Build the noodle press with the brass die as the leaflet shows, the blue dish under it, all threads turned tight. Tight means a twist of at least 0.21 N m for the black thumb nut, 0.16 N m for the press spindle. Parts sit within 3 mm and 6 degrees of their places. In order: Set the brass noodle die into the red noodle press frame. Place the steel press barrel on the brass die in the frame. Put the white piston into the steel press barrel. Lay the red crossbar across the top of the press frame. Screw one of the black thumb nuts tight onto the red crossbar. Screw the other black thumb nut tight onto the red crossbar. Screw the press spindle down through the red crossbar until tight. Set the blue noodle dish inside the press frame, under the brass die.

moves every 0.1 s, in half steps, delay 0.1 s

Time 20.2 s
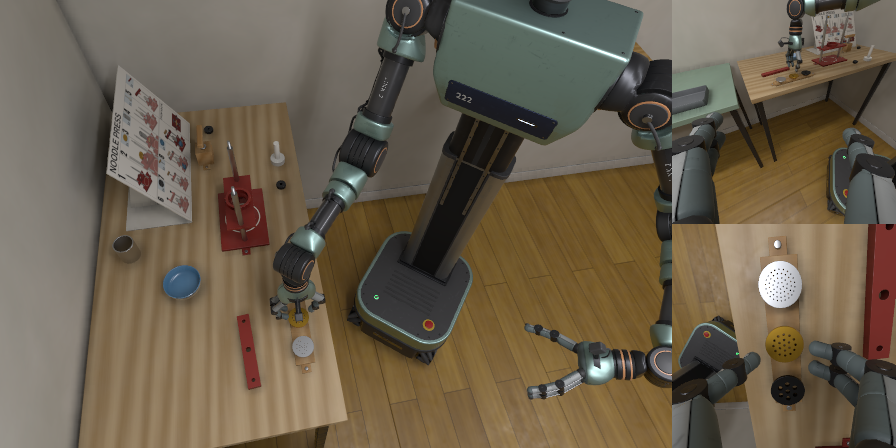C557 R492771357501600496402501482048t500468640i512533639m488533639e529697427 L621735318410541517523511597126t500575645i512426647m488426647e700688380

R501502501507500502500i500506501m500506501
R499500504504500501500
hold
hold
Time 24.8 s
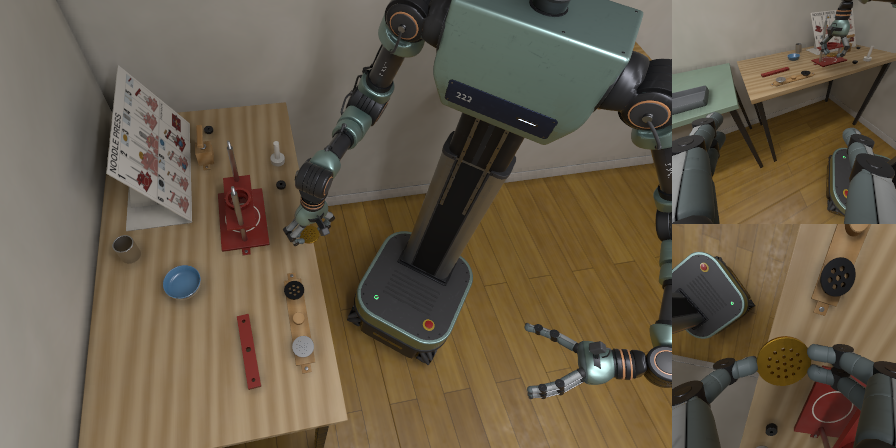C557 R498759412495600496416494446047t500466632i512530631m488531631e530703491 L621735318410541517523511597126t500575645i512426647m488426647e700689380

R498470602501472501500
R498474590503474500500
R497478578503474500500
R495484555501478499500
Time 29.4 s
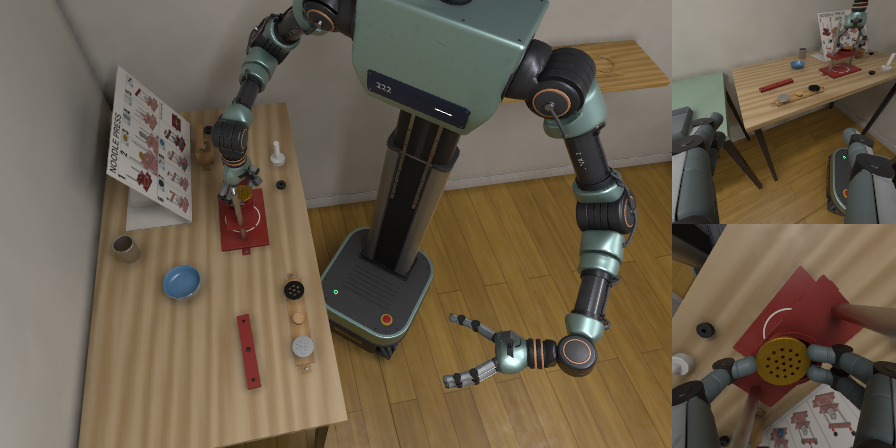C557 R449756437500600500444500417048t500465633i512530631m488530631e469685513 L578735322411541517524511596126t500575645i512426647m488426647e657689384

R493498501
R484498498
R483498497
R487500498
R494504500
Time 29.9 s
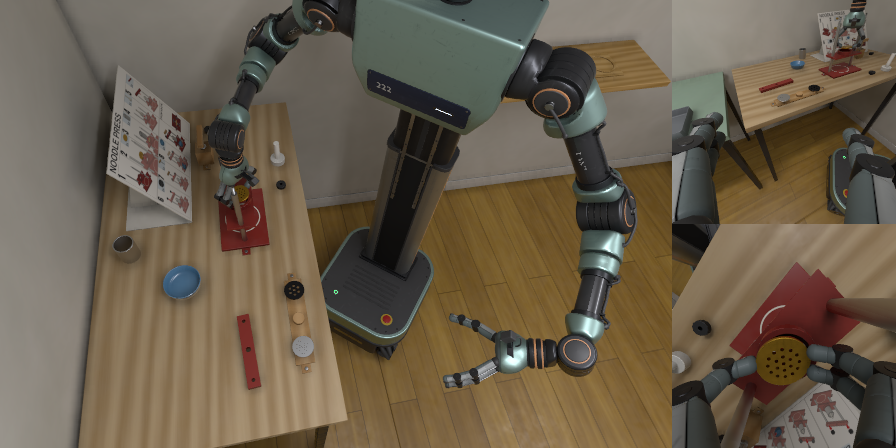C557 R446756437500600500444500417048t500465633i512530631m488530631e467685512 L578735322411541517524511596126t500575645i512426647m488426647e657689384

R499506501
R501508501
R501508501
R501506501
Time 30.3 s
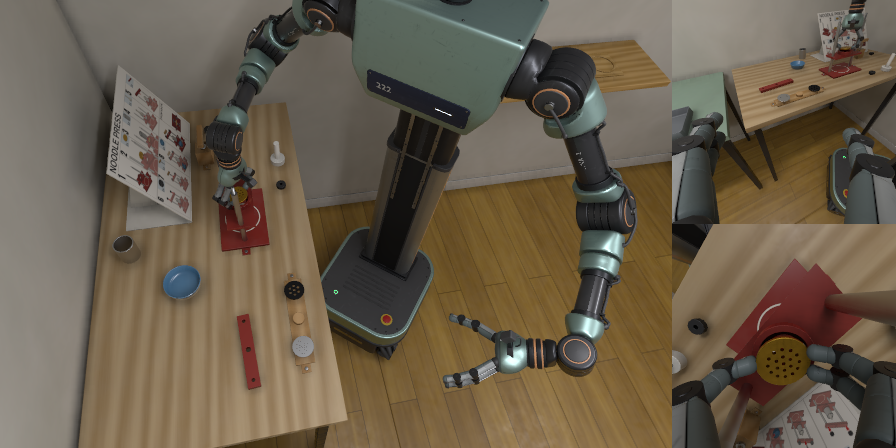C557 R446758436500600500444500417048t500465633i512530631m488530631e469687511 L578734323411541517524511596126t500575645i512426647m488426647e657689384

hold
hold
hold
Rt500503500i500498499m500497499
Rt500501500i500499500m500499500
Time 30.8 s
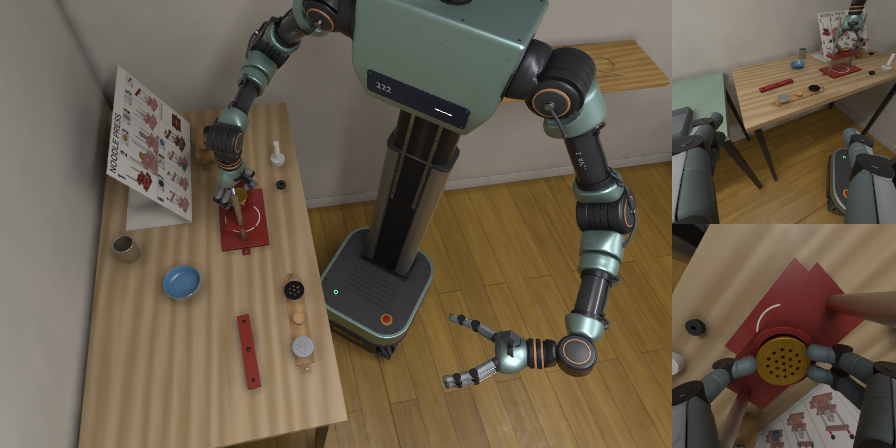C557 R446759436500600500444500417048t500465633i512530631m488530631e469687511 L578735323411541517524511596126t500575645i512426647m488426647e657689384

Rt500498502i500502500m500502500
Rt500497504i500503502m500503502
Rt500496505i500504503m500504503
hold
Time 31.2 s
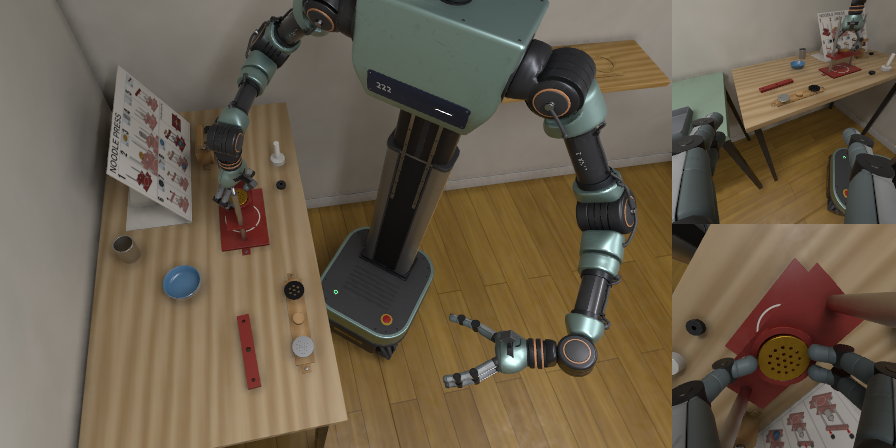C557 R446758436500600500444500417051t500464634i512532632m488532632e469687511 L578735323411541517524511596126t500575645i512426647m488426647e657689384

hold
Rt500496502
Rt500495501
Rt500495500
Rt500496499
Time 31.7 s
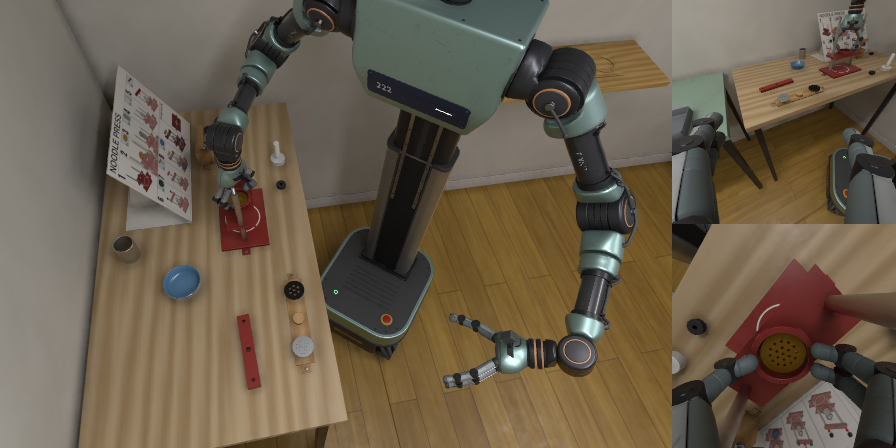C557 R446758436500600500445500417053t500464636i512534634m488535634e469687511 L578735322411541517524511596126t500575645i512426647m488426647e657689384

hold
R501502504
R501500504t500499500
R501498504
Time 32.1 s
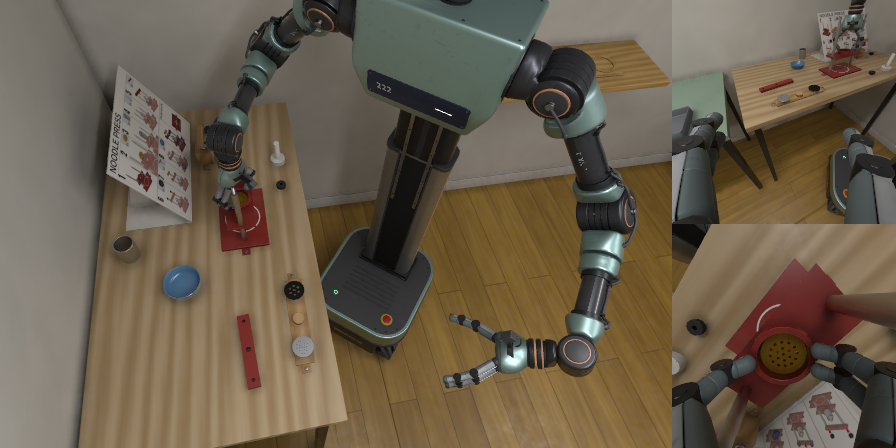C557 R446758436500600500444500417055t500462634i512534634m488535634e469687511 L578735323411541517524511596126t500575645i512426647m488426647e657689384

R500496503
R499488501t500499501i500502502m500501502
R500478500t500500501
R501472501
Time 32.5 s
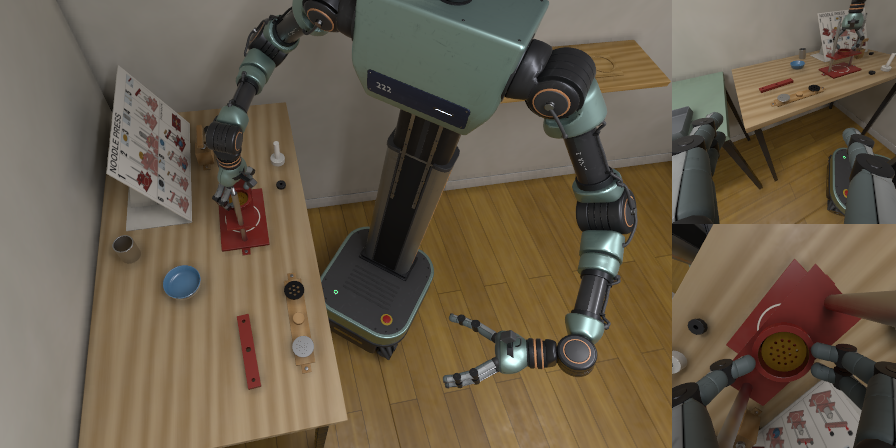C557 R446756436500600500444500417057t500462635i512536635m488536635e467685512 L578735322411541517524511596126t500575645i512426647m488426647e657689384

R503468503t500501500
R501470504
R500480503
R499490501
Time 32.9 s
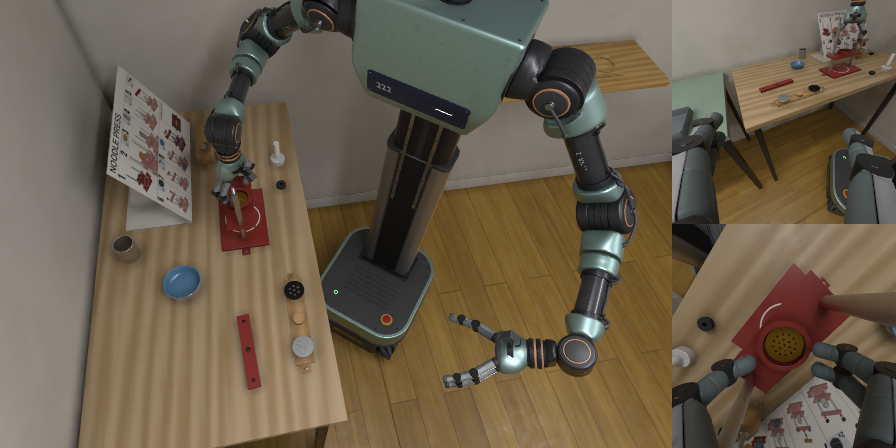C557 R446751437500600500444500417056t500463635i512536636m488536636e462680514 L578734323411541517524511596126t500575645i512426647m488426647e657689384

hold
R501496501
hold
hold
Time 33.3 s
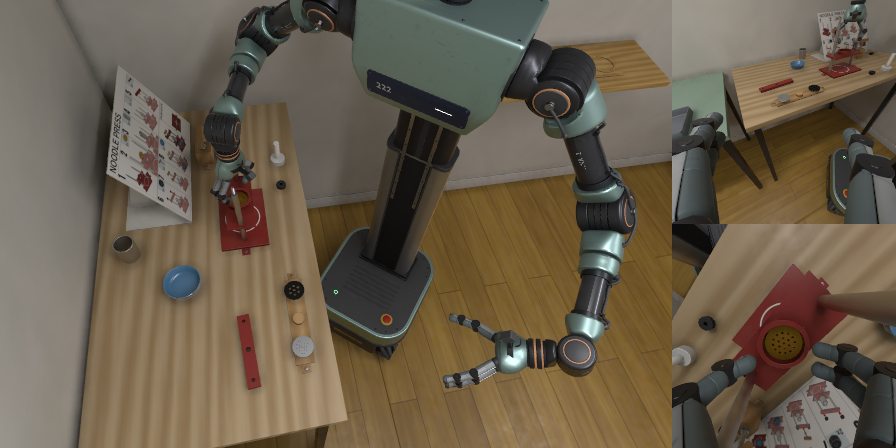C557 R446750436500600500444500417056t500463635i512536636m488536636e462680513 L578735322411541517524511596126t500575645i512426647m488426647e657689384

hold
Rt500498502i500501502m500502502
Rt500490507i500510507m500510507
Rt500476511i500523511m500524511
Rt500469508i500527509m500527509
Rt500477504i500523504m500523504
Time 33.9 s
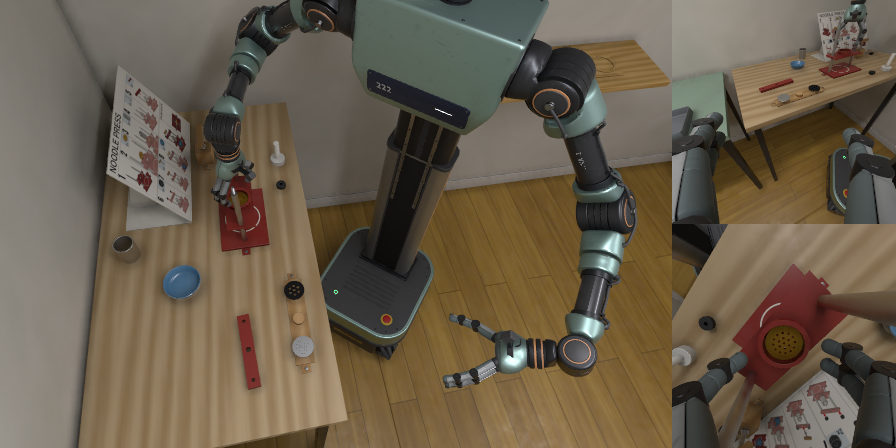C557 R446750436500600500444500417090t500446645i512553645m488553645e462679514 L578735322411541517524511596126t500575645i512426647m488426647e657689384

hold
Rt500494499i500509499m500508499
Rt500496499
hold
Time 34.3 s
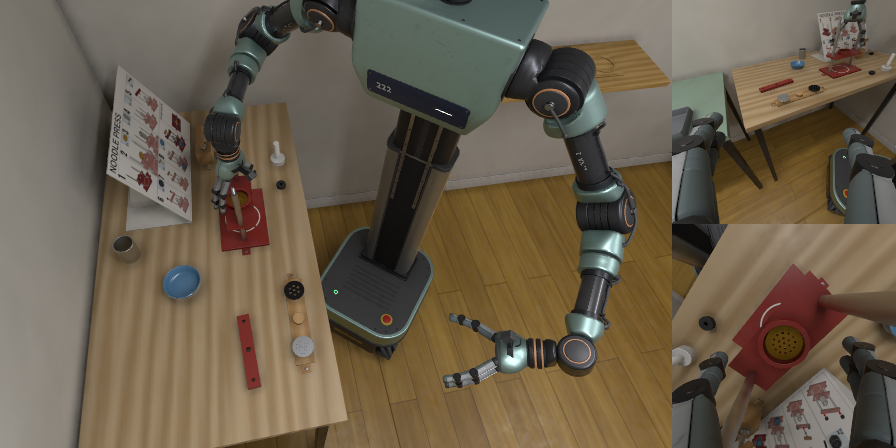C557 R446750436500600500444500417126t500427646i512573647m488572647e462679514 L578735323411541517524511596126t500575645i512426647m488426647e657689384

hold
R497484500497508503500t500504500i500495500m500496500
R492466497494516506500t500513500i500487500m500488500
R486452494491524506500i500487500m500488500
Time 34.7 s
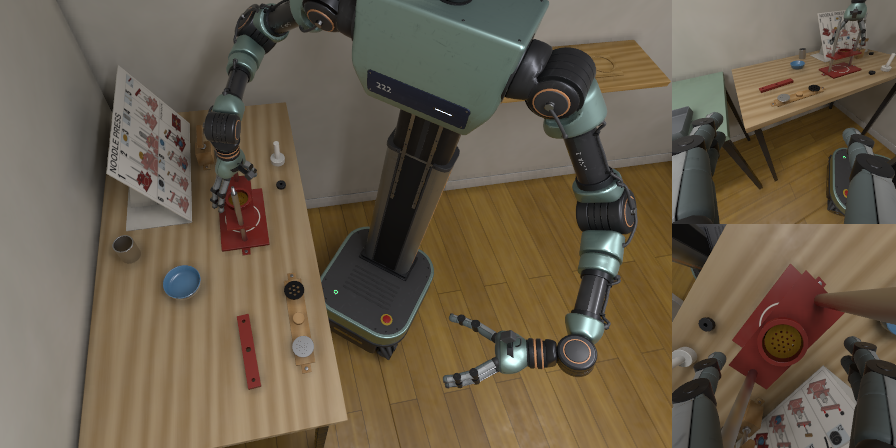C557 R445747436498600498440497420120t500430646i512568647m488568647e458675515 L578735323411541517524511596126t500575645i512426647m488426647e657689384

R479446490490532507500t500510500i500488500m500489500
R473452487487536507500t500507500i500488500m500489500
R469462483487536507500t500506500i500488500m500489500
R465474481486536505500t500505500i500488500m500489500
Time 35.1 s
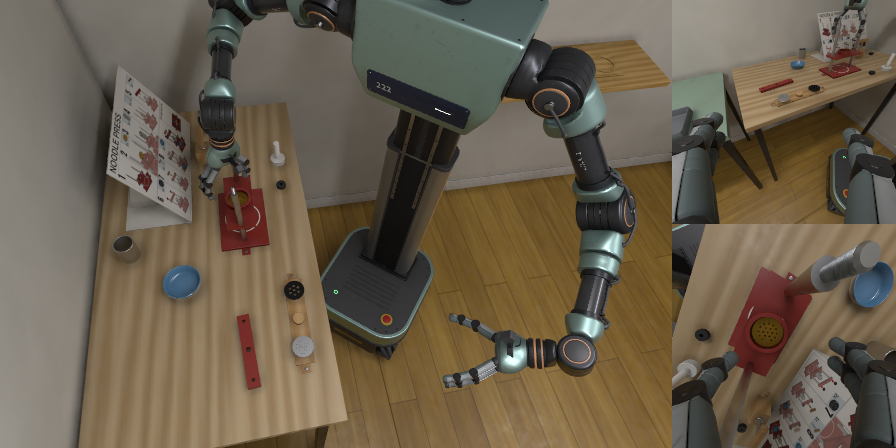C557 R439738433492599491423488437093t500442646i512552646m488553647e444655514 L578735323411541517524511596126t500575645i512426647m488426647e657689384

R462482478486538505500t500506500i500495500m500496500
R459490478486538505500t500507500i500495500m500496500
R457496475486538505500t500509500m500496500
R454502475487536507500t500499500i500497500m500498500
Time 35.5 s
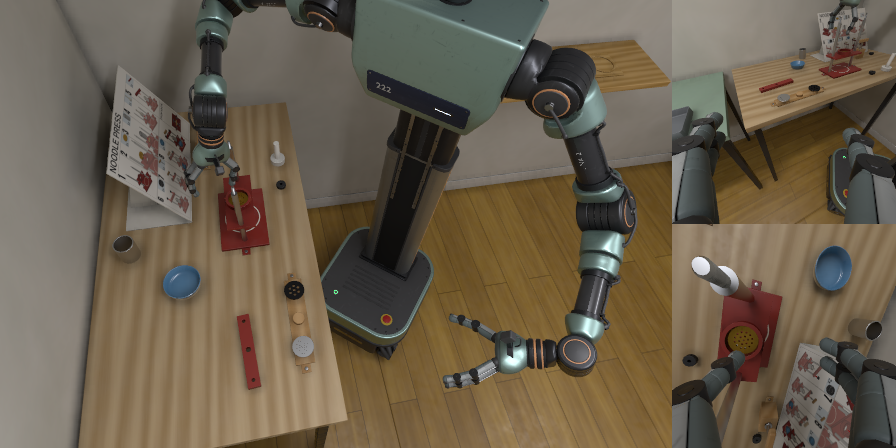C557 R430736428485598485410480461079t500450646i512545646m488547647e443654512 L578735323411541517524511596126t500575645i512426647m488426647e657689384

R454508470486536505500t500508500i500490500m500490500
R454512470486536505500t500503500i500499500m500498500
R452516468486538505500t500504500
R452518465486536505500i500504500
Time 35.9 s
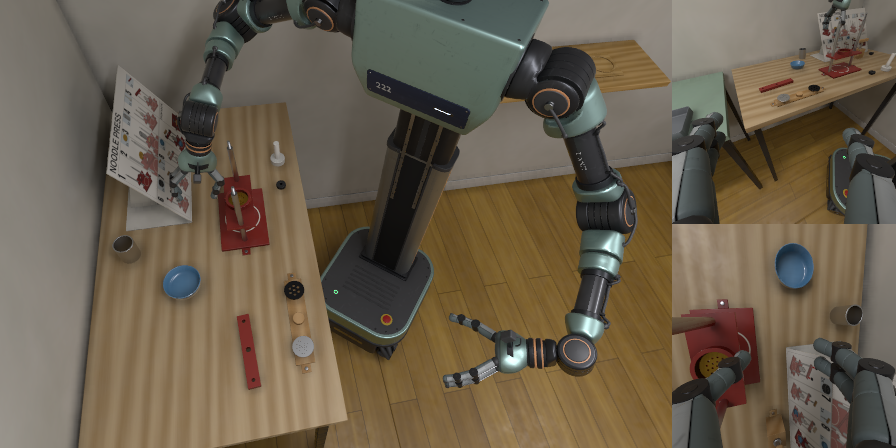C557 R420738421477595481404474489071t500454646i512542647m488542647e451672509 L578734323411541517524511596126t500575645i512426647m488426647e657689384

R454520467484536504500
R452522465483536505500
R454522467484536507500
R455522465484536504500
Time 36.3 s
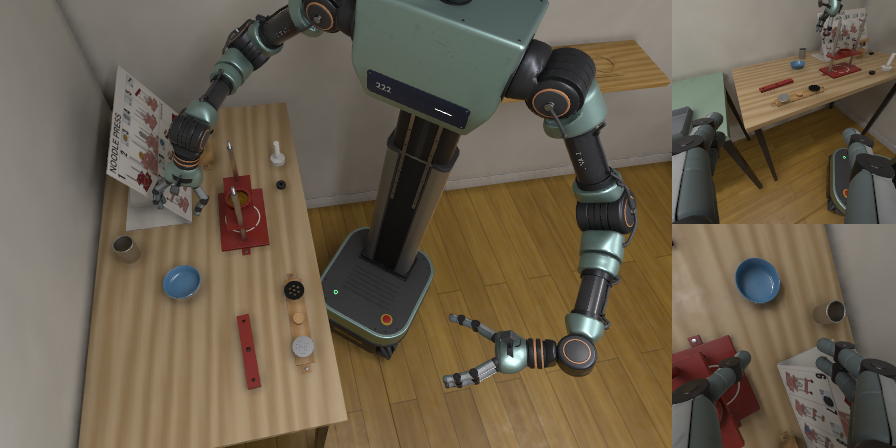C557 R410743413469592477405472516072t500454646i512544647m488544647e458685500 L578735323411541517524511596126t500575645i512426647m488426647e657689384

R455522465484536504500
R455522468483536505500
R458522468483536505500
R459522473483534505500
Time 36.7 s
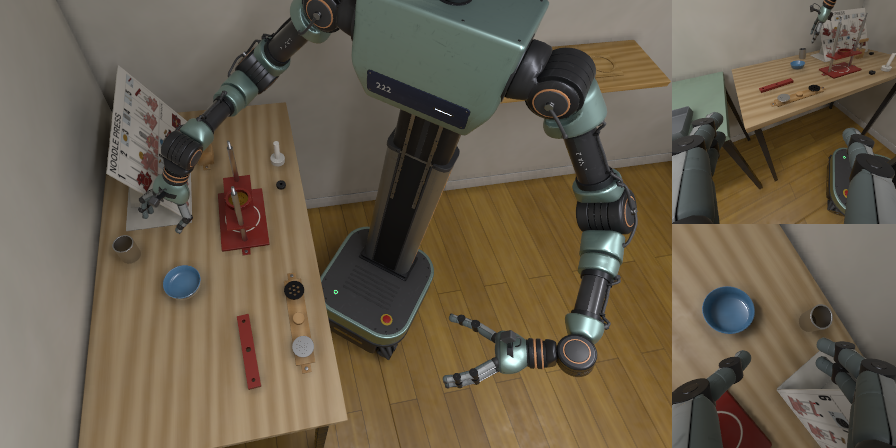C557 R400748406460589476414473544072t500454646i512544647m488544647e463693489 L578735322411541517524511596126t500575645i512426647m488426647e658689384

R461522474483534505500
R464520477483536505500
R465520478483536505500
R466518483483534505500
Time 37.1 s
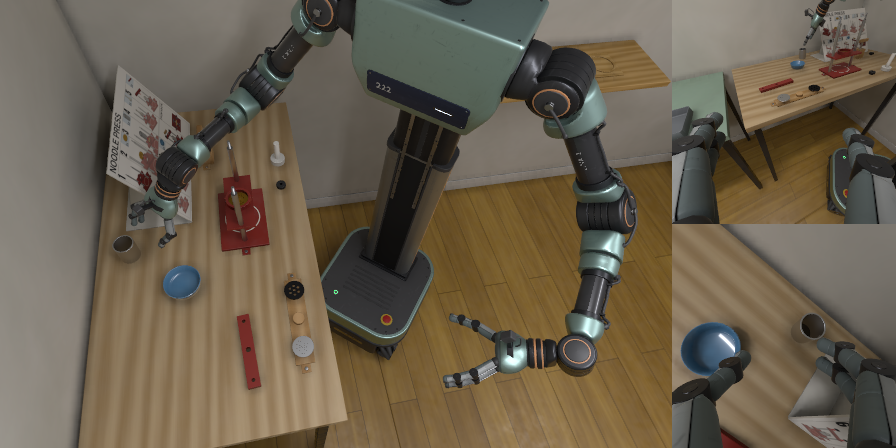C557 R392753401452584477429477566072t500454646i512544647m488544647e465697480 L578735323411541517524511596126t500575645i512426647m488426647e658688384

R466518488482534507500
R469516494482534507500
R472516500482534507500
R474516505482534507500
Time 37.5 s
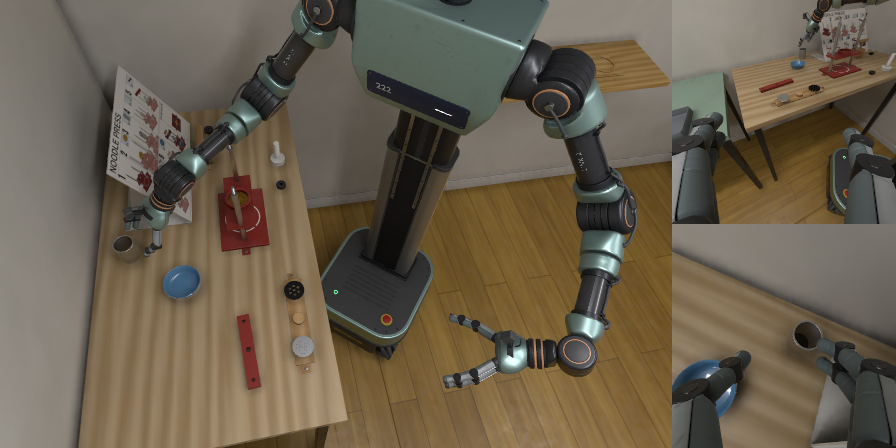C557 R385756399443579480448485584072t500454646i512544647m488544647e467699473 L578735322411541517524511596126t500575645i512426647m488426647e658688384

R477516511482534507500
R480514517482532507500
R483512522483528508500
R485512525484524507500
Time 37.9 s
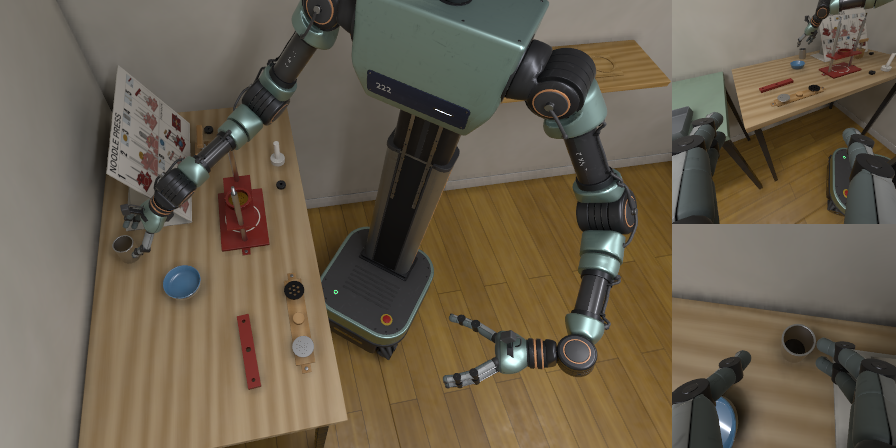C557 R380760401435574484469494595072t500454646i512544647m488544647e468699471 L578735322411541517524511596126t500575645i512426647m488426647e658688384

R490510524487520507500
R493504518493514504500
R497502511496508501500
R498500507499504501500
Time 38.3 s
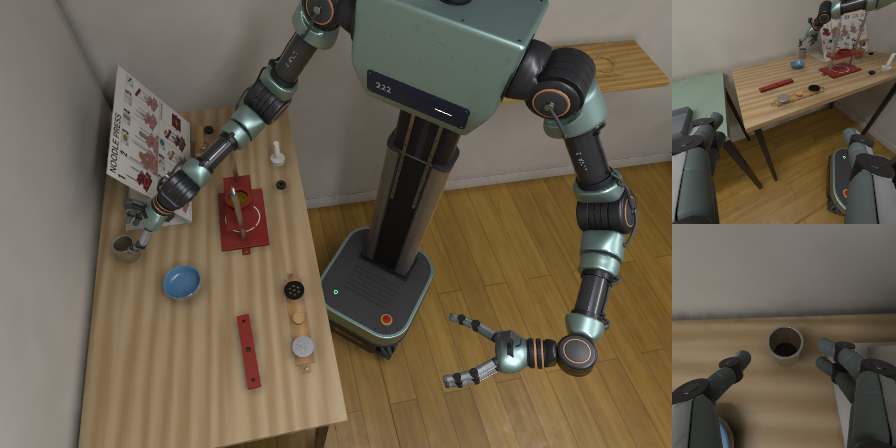C557 R378761405431571486479499598072t500454646i512544647m488544647e469700472 L578735323411541517524511596126t500575645i512426647m488426647e658688384

R500500506499502501500
hold
hold
R493516498
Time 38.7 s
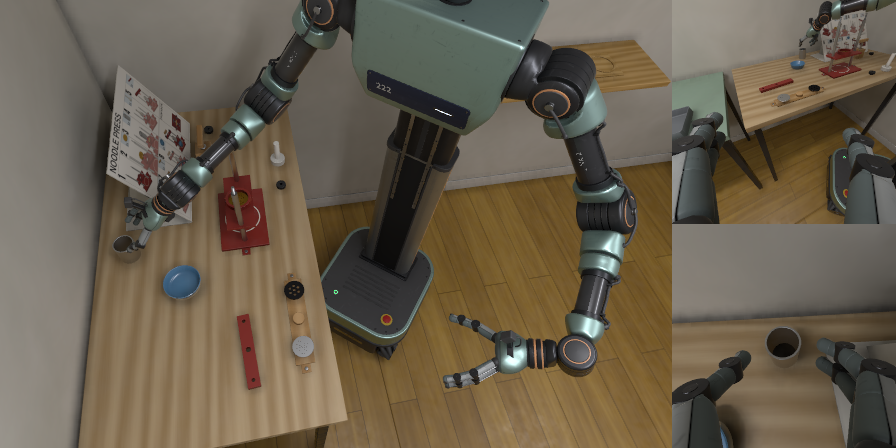C557 R378762405431571486481500598072t500454646i512544647m488544647e469700472 L578735322411541517524511596126t500575645i512426647m488426647e658688384

R484536498
R479546495
R479546495
R477540497
